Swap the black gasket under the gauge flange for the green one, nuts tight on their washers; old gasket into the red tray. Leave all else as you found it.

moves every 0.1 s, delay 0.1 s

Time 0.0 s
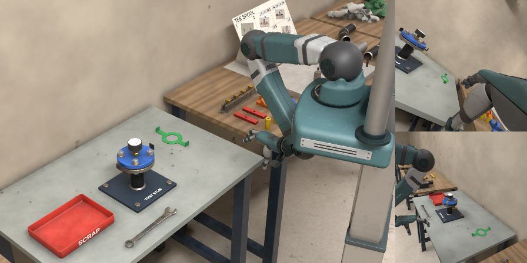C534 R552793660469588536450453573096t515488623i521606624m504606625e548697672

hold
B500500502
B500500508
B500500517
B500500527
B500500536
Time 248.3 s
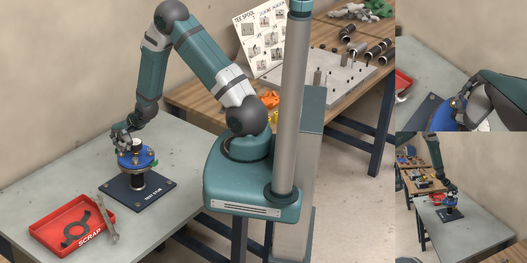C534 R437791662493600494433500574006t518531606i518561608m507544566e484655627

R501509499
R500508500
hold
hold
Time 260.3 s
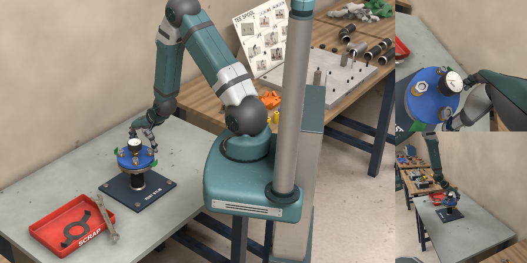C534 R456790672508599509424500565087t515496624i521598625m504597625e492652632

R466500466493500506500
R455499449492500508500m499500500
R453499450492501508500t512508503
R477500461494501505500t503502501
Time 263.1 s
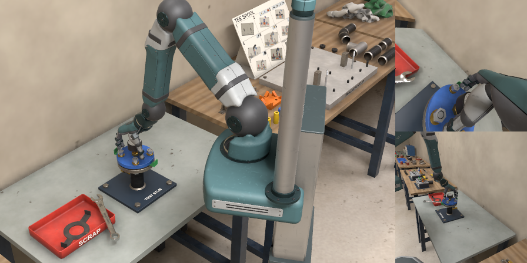C534 R442791658501600501424500565087t508494623i521596625m504597626e486653628

hold
R495501499t508506502
R499500500t501501500
Rt499500500
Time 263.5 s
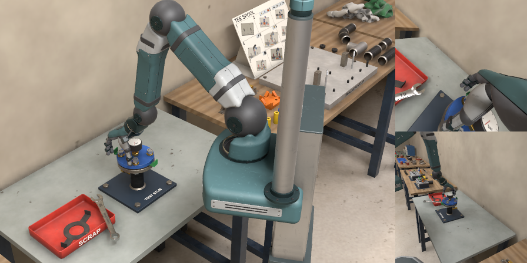C534 R436791653498600497424500565084t517497625i521597625m504597626e482654623

hold
hold
R501500500
hold
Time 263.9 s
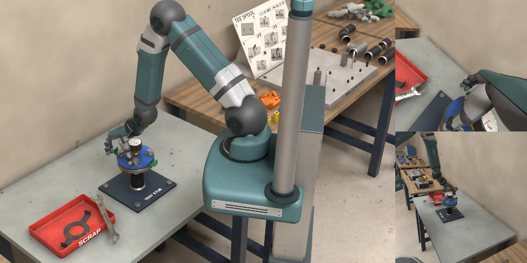C534 R436791653497600497424500565085t515497625i521597625m504597626e482654623

hold
hold
R507499492
R517497488
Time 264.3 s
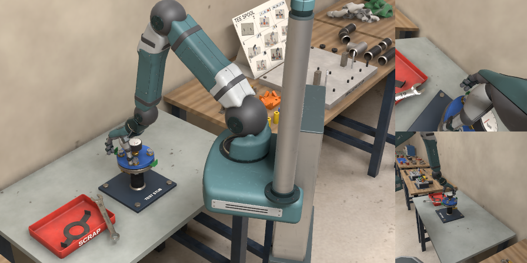C534 R437791653497600497424500565085t515497625i521597625m504597626e482654623

R530498508503500497500
R538499536507500494500
R547501553509500492500
R549501554509501492500i496494502m499495500
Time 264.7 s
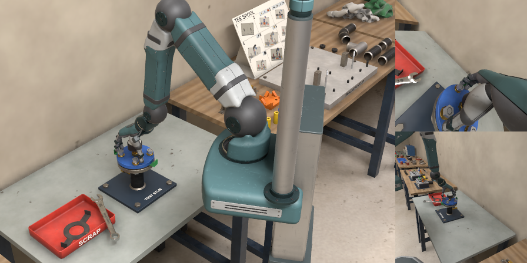C534 R448790659502600503424500565088t515497625i523601624m504599626e486652626

R526501543506501495500m500499500
R501503527502501498500m497492500
R480502496497501502500i498495501m499498500
R466501466493501506500i500499500m499500500
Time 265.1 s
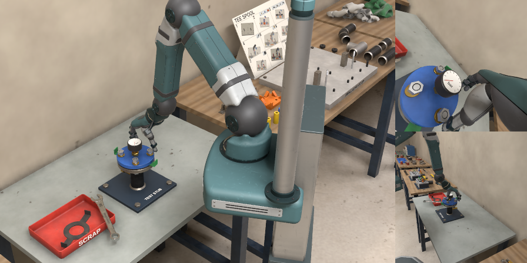C534 R455791673508599509424500565086t513496624i521597626m504596625e492653633

R456500449491501508500t509502501m500501500
R454499450492501508500t513508503
R477499461494500505500t503502501
R502497477t514507503
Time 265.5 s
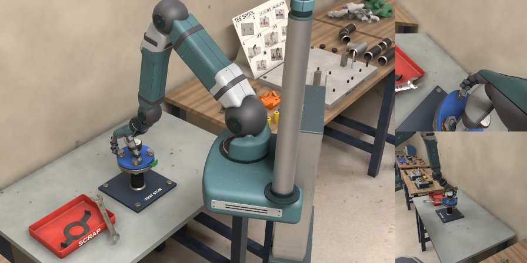C534 R439791654499600498424500565091t508490622i521597626m504597625e484654625

R525499506502501498500t504504501
R537499535507500494500t500501500
R547500552509500492500m498494501
R549501554509501492500m499495500
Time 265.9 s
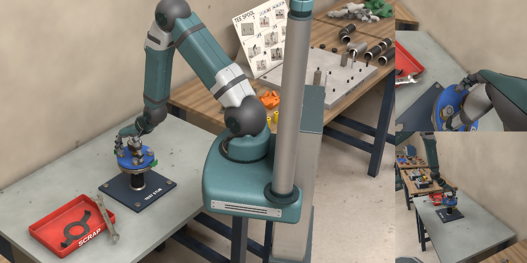C534 R448790659503600503424500564088t516497625i523601625m505599625e486652626

R525501543506501495500m500499500
R501503527502501498500m497492501
R479502495497501502500i498496501m499498500
R466501465493500506500m499500500
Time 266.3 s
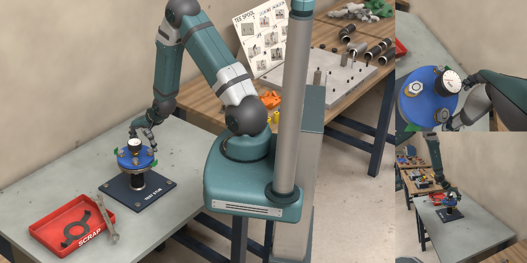C534 R455791673508599509424500565086t514496624i521597625m504597625e492653633

R456499449491500508500m500501500
R454499450492501508500t513508503
R477499461494501505500t503503501
R502497477t514507503i501500500
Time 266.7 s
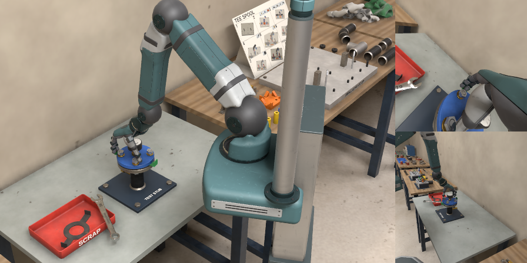C534 R439791654499600498424500565091t508490622i521597626m504597625e483654625

R525499507502501498500t503504501
R538499535507500494500t500501500
R547500551509500492500m498493500
R548500553509501492500
